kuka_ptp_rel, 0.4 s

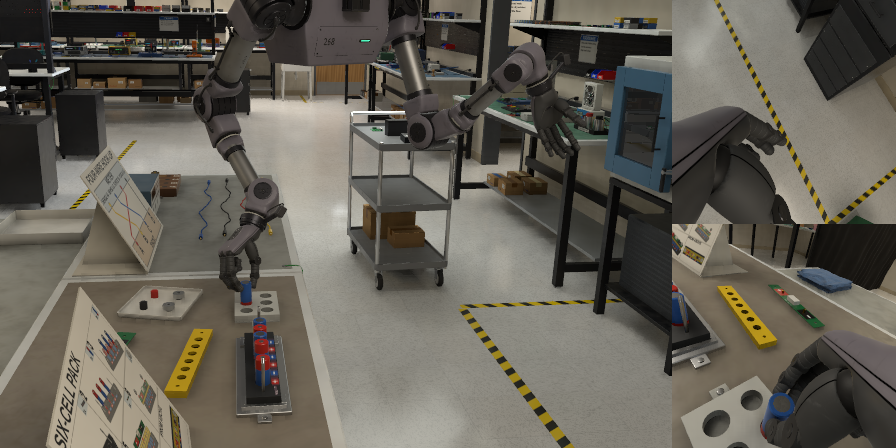R joints -48 -3 94 -61 -47 145, 122 -351 63, 37 -4 -93, -10 -99 0, 20, tips 15 30 124, 22 65 125, 5 64 124, -11 40 63, -27 37 57. L joints 17 0 114 -20 -106 141, 526 349 388, 81 -4 -58, 45 -61 66, 96, tips 15 12 123, 26 -105 124, 5 -106 125, -16 -106 122, -40 -102 103. Torso joints 766. Base. Camera 1371 -1272 672, -69 67 -29, 69 72 2

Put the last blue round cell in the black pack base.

R: PTP_REL {A1 -4.31, A2 -1.44, A3 11.29, A4 4.13, A5 -3.12, A6 -8.34}
R: GRIP(4.9)
R: SET_ring({ring_x -0.1, ring_y 0.6, ring_z -4.6})
R: SET_little({little_x -0.1, little_y 0.0, little_z -2.6})
